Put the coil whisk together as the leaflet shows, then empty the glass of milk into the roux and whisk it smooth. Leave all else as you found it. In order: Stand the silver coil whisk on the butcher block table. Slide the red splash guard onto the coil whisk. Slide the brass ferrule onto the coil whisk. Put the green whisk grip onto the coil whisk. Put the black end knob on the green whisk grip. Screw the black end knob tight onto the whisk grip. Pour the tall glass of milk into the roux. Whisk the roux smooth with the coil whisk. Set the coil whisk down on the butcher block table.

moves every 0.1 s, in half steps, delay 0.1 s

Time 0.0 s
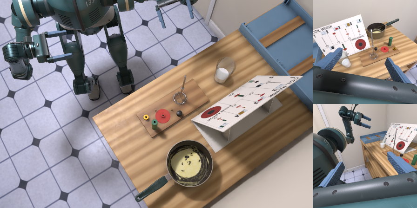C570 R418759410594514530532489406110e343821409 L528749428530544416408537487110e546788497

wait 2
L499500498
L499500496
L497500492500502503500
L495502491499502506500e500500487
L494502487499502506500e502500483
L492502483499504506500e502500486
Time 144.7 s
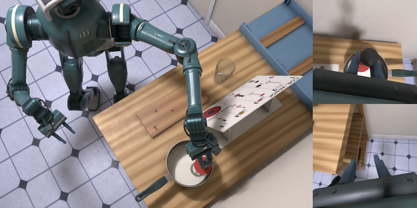C570 R412813324549578462439500421045e343821382 L556780290528579445411500455025e534746394

hold
hold
hold
hold
hold
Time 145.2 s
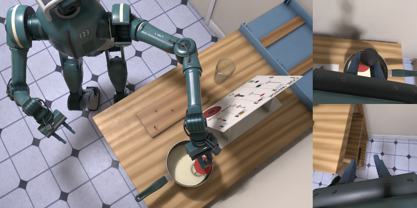C570 R412813324549578462439500421045e343821382 L556780290528579445411500455025e534746394

hold
hold
hold
hold
hold
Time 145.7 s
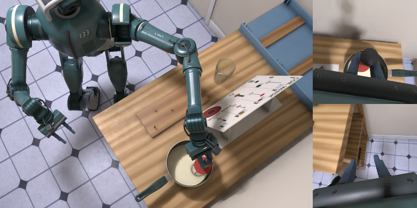C570 R412813324549578462439500421045e343821382 L556780290528579445411500455025e534746394

hold
L467500468
L431500442
L405498460
L401498504e494480502
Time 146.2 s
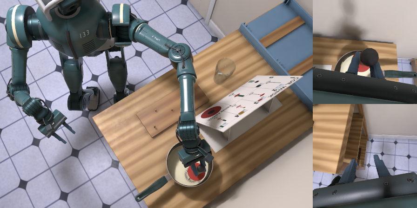C570 R412813324549578462439500421045e343821382 L547780282528579445411500455025e529745387

L420498553e527476540
L447496585e548484567
L493496597e558502579
L536498594e557518582
L575500566e545524566
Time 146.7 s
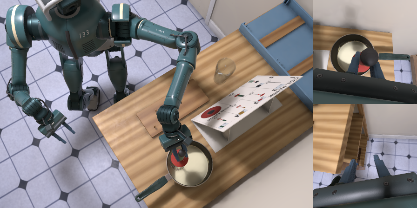C570 R412813324549578462439500421045e343821382 L533780299528579445410500455025e536742399

L596500528
L595500478
L577500439
L538498409
L495498400
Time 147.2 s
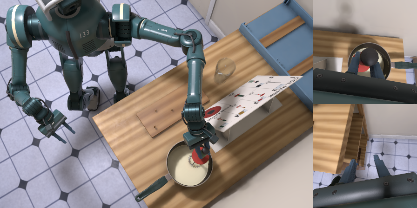C570 R412813324549578462439500421045e343821382 L555780297527579446411500455025e540746403

L446498415
L414498446
L403498493e485478494
L408498535e513472526
L439496574
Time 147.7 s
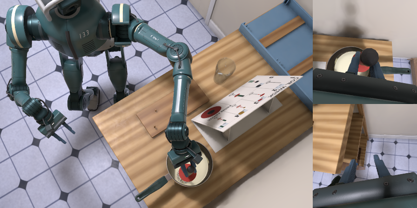C570 R412813324549578462439500421045e343821382 L538780283528579445411501455025e528743387

L475496597
L523498597
L562498578
L591500540
L600500497
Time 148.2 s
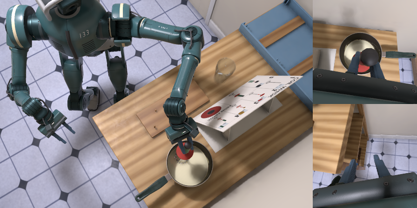C570 R412813324549578462439500421045e343821382 L540780305527579445410500456025e541743406

L583500450e481496464
L554500417e455486424
L507498403e437488404
L462498407e431494407
L422498434e445492437
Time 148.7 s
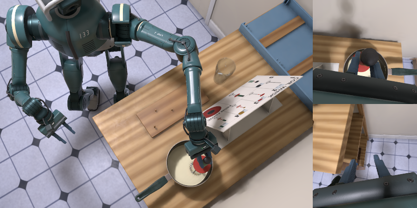C570 R412813324549578462439500421045e343821382 L554780288527579445410500455025e534744395

L402498473e470484475
L403498523
L424498562
L465498591
L505498600
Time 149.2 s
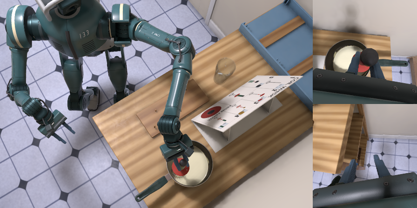C570 R412813324549578462439500421045e343821382 L532780290528579445410500456025e530740392

L550498586e559532578
L582498555
L599500509
L595498466
L561498426
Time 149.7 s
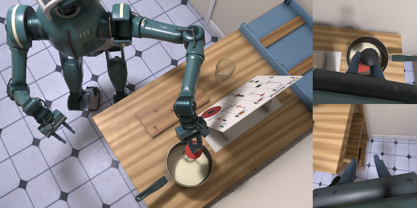C570 R412813324549578462439500421045e343821382 L552780302527579445410500456025e542746406

L524500405
L476500405
L435500421
L408498461
L400498503e491476502
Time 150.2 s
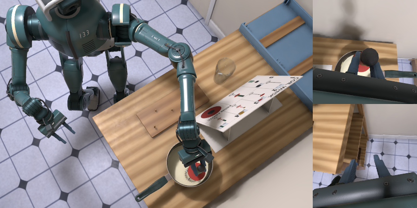C570 R412813324549578462439500421045e343821382 L547780282528579445411500455025e529744388

L419498552
L447498585
L494498599
L536496594
L574498564
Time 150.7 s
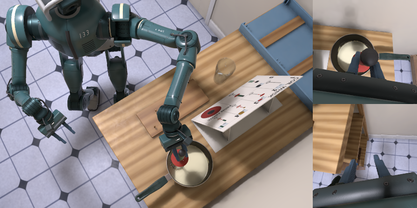C570 R412813324549578462439500421045e343821382 L533780299528579445410500456025e536741399

L597498525
L595500478e499504496
L577500439
L536498410
L495500400
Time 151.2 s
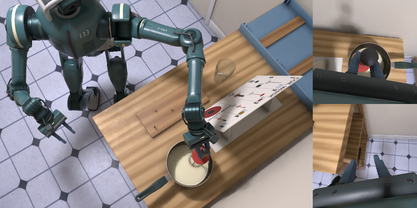C570 R412813324549578462439500421045e343821382 L555780297527579445411500455025e540744403

L446498415
L414498446
L401498491
L408498535e511470527
L439498574e539476559
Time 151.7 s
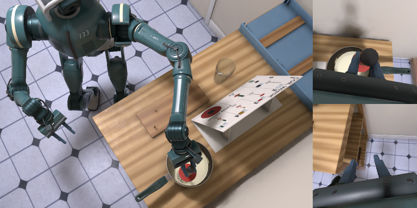C570 R412813324549578462439500421045e343821382 L535780285528579445411501455025e529740389

L471498592
L491498563
L497500522
hold
hold
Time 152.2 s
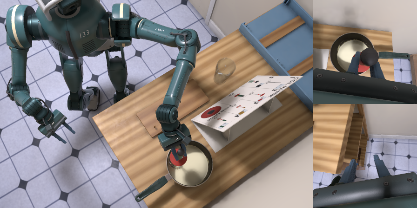C570 R412813324549578462439500421045e343821382 L531780297527579445410500456025e536740399

hold
hold
L501498502
hold
L501496502
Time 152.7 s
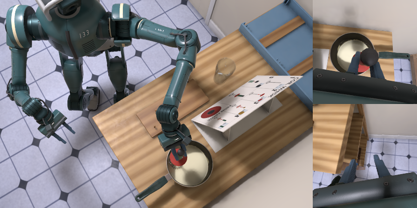C570 R412813324549578462439500421045e343821382 L531780298527579445410500456025e536740399

hold
L500498500
hold
hold
hold
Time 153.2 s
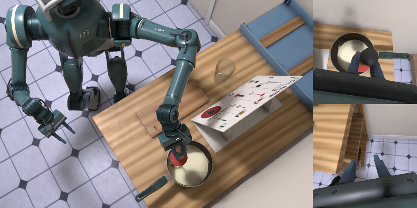C570 R412813324549578462439500421045e343821382 L531780298527579445410500456025e536740400

L532498534e528524532
L567498559
L595498540
L597496497
L580500450
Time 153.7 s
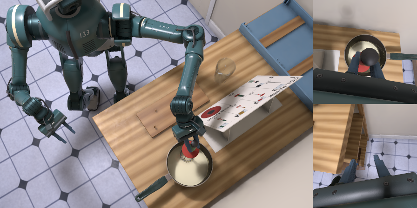C570 R412813324549578462439500421045e343821382 L547780305527579445410500456025e542745408

L552500418
L504500402
L461498406
L422498434
L402498473e470480475
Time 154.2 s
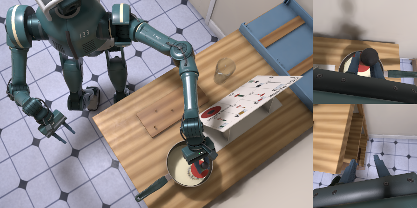C570 R412813324549578462439500421045e343821382 L551780284527579445411500455025e531745390

L403498523e505474516
L423498564e533478548
L464498590e551490571
L505498600
L551498584
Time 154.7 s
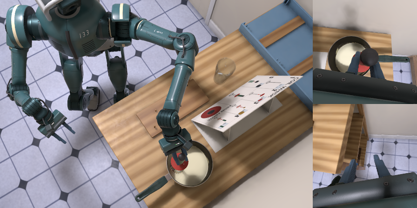C570 R412813324549578462439500421045e343821382 L532780296528579445410500456025e534740396

L585498555
L597498510
L591498466
L561500426
L525500403
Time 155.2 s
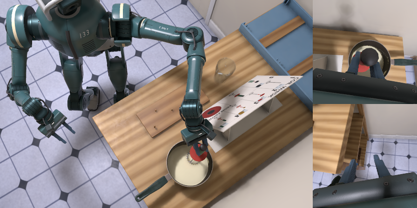C570 R412813324549578462439500421045e343821382 L554780300527579445410500455025e542745406

L476500405e431488404
L434498423e435488424
L408500461e461484464
L400500503
L417498553
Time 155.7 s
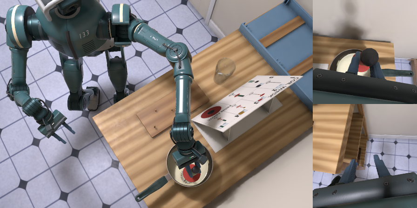C570 R412813324549578462439500421045e343821382 L542780282528579445411501455025e527742387

L447498585
L493498597
L535498592e563532583
L574498564
L598498527
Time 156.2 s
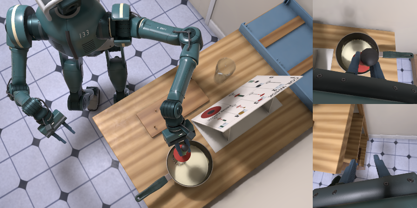C570 R412813324549578462439500421045e343821382 L540780305527579445410500456025e542744407

L596498480
L577500439
L536498410
L495498400
L449498416
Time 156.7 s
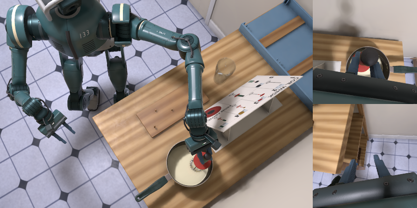C570 R412813324549578462439500421045e343821382 L556780292527579445410500455025e537745398

L415500445e450486450
L401498491e483476491
L405498534
L439498574
L477498597
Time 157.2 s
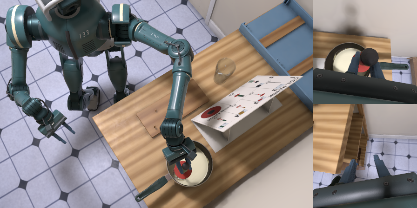C570 R412813324549578462439500421045e343821382 L534780287528579445410500456025e529741389

L523498597
L562496578
L589498539
L599500496e509510511
L583500450e481494464
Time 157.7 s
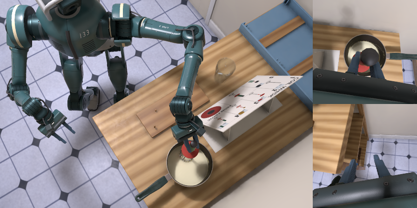C570 R412813324549578462439500421045e343821382 L546780305527579445410500456025e542745408

L554498419e458490424
L507498403e438492406
L464498406e431496409
L423498436e446492438
L402498473e470484475
